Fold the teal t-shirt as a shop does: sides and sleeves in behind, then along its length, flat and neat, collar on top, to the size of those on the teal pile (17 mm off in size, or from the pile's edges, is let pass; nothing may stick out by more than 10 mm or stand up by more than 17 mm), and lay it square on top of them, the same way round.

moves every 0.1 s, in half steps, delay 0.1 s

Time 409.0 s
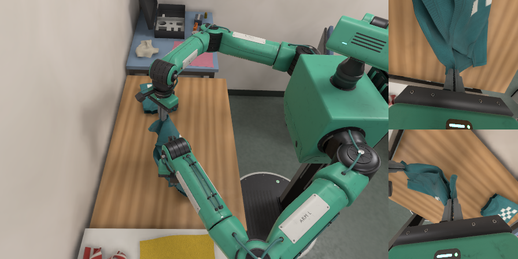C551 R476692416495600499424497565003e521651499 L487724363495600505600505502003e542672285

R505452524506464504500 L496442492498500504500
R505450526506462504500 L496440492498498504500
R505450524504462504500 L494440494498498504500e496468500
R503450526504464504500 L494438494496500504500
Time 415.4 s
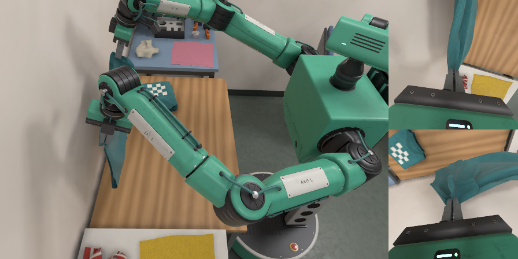C551 R438638437466594499502500400003e526622490 L440654356466594499594534502003e530637308

hold
hold
R514506502 L514506500
R526516503 L526514501
R540526505 L540522501
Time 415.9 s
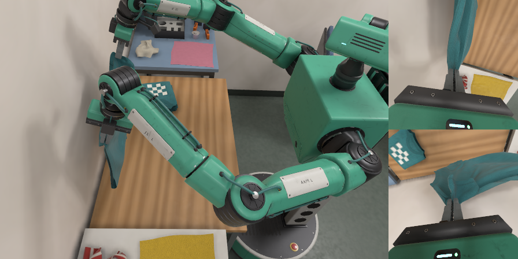C551 R439639437466594499502500400003e526622491 L441655356466594499594534502003e530637308

R548532506 L548526500e513516466
R554538506 L554534500e515520461
R556542506 L558538500e517522461
R558546506 L560542500
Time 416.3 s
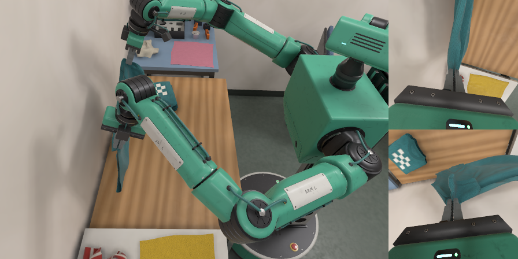C551 R448646438465594499502500400003e528625502 L449661356465594499594535502003e533641299

R558548506 L558544500
R556546504 L556544502
R556548504 L556546502
R554550502 L554546500
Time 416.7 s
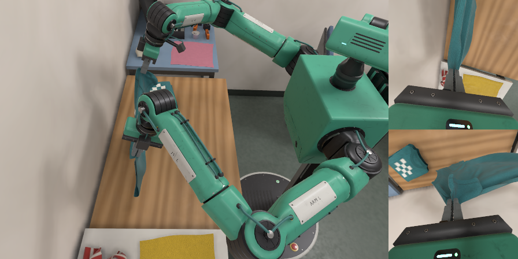C551 R459656439465594499502500400003e530630513 L461670356465594499594535502003e538647291

R554550502 L554548500
R554550502 L554550500
R554550504 L554552500
R554552504 L554552500
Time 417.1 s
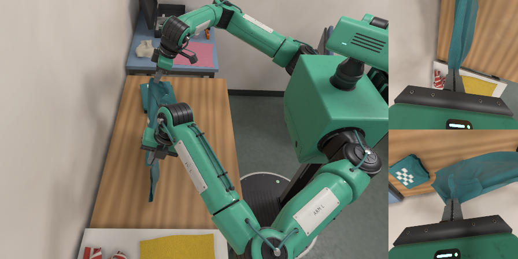C551 R470667440465594499502500400003e533635520 L472680356465594499594535502003e542652284

R552552502 L552550500
R552552502 L550552500e519520477
R552552502 L550552500
R554552502 L550552500
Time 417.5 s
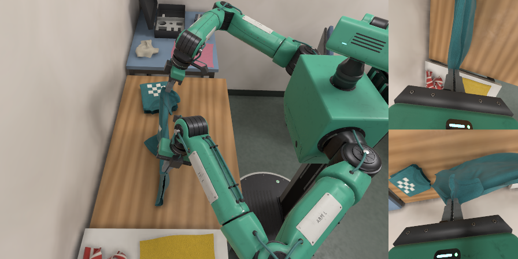C551 R481678440465594499502500400003e535640526 L482691356465594499594535502003e546658279

R554552502 L550550502
R550552502500498498500 L548550502500500498500
R550554502e506520512 L548548500
R550554502500500496500 L546548500
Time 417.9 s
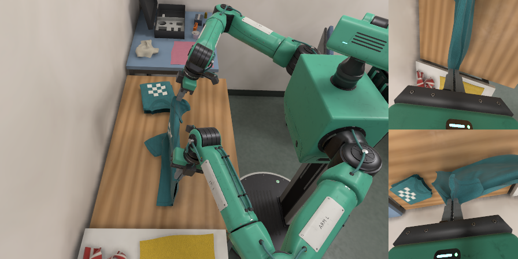C551 R491689440466594499502500400003e537645530 L492703357466594499594534502003e550662275

R552552502500500496500 L546546500
R552554502500500496500 L546546500500500498500
R552556502500500496500 L546548500
R552556502500500494500 L546548502500500498500e514518490
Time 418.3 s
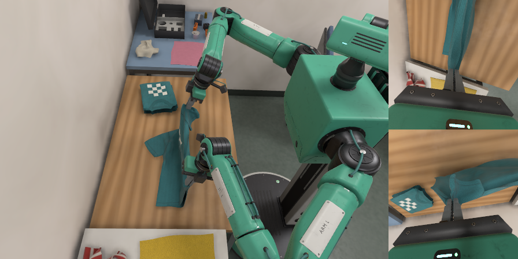C551 R502701441468595499502499400003e538650533 L501713357466594499594534502003e554667272

R550554500 L544546502502500498500e514516492
R550556500502498496500 L542544501
R550556502502498494500 L542546501500500498500
R550556502 L542546501500500498500
